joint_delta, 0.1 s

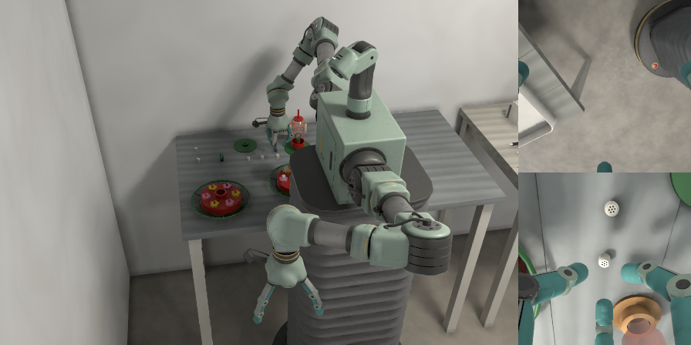R joints 42 109 -96 116 -112 43 -65, 143 -570 63, -1 0 -100, -43 -90 0, 37, tips 0 -26 147, 23 13 147, -23 13 147. L joints 4 110 0 128 -101 98 -84, 303 421 317, 0 0 -100, 0 -100 0, 142, tips 0 82 147, 71 -41 147, -71 -41 147. Torso joints 485. Base. Camera 474 1263 1352, -11 -79 -61, -99 15 -2

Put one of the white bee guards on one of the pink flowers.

R500485487490490486516497t500502499i497498499m503499499 B500500500
